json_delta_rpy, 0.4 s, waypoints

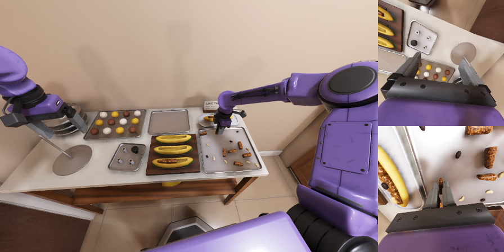R 529 -281 48, 1 0 -100, -99 11 -1, 13. L 480 320 265, 0 0 -100, 0 100 0, 94. Base. Camera 128 -18 591, 65 -15 -75, -22 -98 0

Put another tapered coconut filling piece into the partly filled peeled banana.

{"right": {"position": {"x": -52.9, "y": 83.7, "z": 50.0}, "rotation": {"roll": 0.0, "pitch": 0.4, "yaw": -0.8}, "grip": 0.13}, "left": {"position": {"x": 0.1, "y": -0.4, "z": 0.4}}, "base": {"forward": -0.5, "left": 0.0, "turn_left": 0.0}}
